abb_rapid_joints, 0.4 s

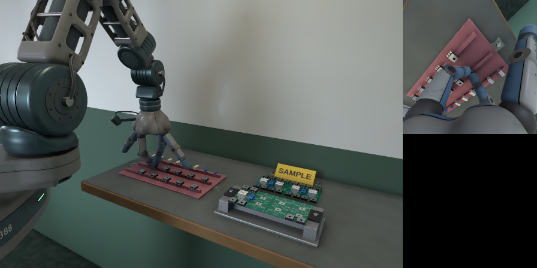R joints -17 -49 23 119 1 35 10, 367 376 35, 4 6 -100, 56 83 7, 1, tips 0 -11 158, 120 0 142, 0 10 158, -120 0 142. Torso joints 557. Base. Camera 455 -417 341, 6 96 -27, 100 -6 3
MoveAbsJ [-17.0,-49.1,22.6,118.7,0.7,34.5,9.7], vmax, fine, tool0;
g_MoveTo 1.4;
Set_thumb [0.0,-10.5,158.2];
Set_index [120.3,0.0,141.5];
Set_middle [0.0,9.9,157.9];
Set_ring [-120.3,0.0,141.5];
Set_torso [557.4];
Set_base [0.0,0.0,0.0];

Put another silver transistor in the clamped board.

MoveAbsJ [-17.1,-49.1,22.1,118.7,0.7,35.2,9.7], vmax, fine, tool0;
g_MoveTo 0.0;
Set_thumb [0.0,-6.5,156.4];
Set_index [119.5,0.0,142.5];
Set_middle [0.0,6.0,156.0];
Set_ring [-119.5,0.0,142.5];
Set_base [0.3,0.0,0.0];
